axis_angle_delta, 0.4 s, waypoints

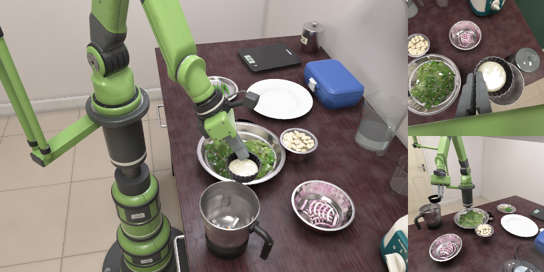R 398 -8 208, 52 17 -84, 56 -81 19, 4. Camera 630 -501 771, -42 60 -68, 82 57 0

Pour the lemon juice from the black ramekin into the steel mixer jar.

position: -0.3 -5.3 -2.4; rotation: -0.16 -0.04 0.99 4.7; gripper: 0.0
